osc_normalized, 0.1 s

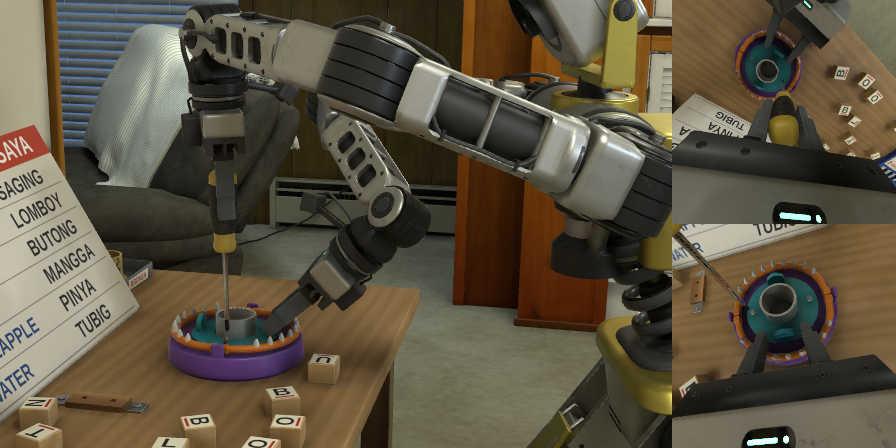R 423 -10 56, 72 -15 -68, -21 -98 0, 45. L 484 24 211, -4 -1 -100, -17 98 0, 31. Base. Camera 366 1322 522, -1 -97 -25, -100 1 1

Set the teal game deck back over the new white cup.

[0.000, 0.000, -0.006, 0.000, 0.000, 0.000, 0.18, 0.000, 0.000, 0.000, 0.000, 0.000, 0.000, 0.60, 0.000, 0.000, 0.000]
